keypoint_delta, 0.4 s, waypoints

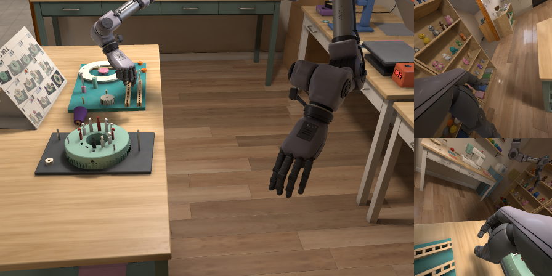R -293 807 1617, 5 100 -3, 78 -5 -63, 7, tips 15 30 124, 22 62 125, 5 43 74, -11 40 66, -27 38 59. L 205 620 802, 0 100 0, 62 0 78, 96, tips 15 12 123, 26 -105 124, 5 -106 125, -16 -106 122, -40 -102 103. Base. Camera 947, 2 55 84, 100 -3 0

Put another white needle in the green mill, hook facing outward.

R520521652491500499509499513t500500500i500500500m500501499r500500500l500500499 L500500500500500500500500500 B500500500
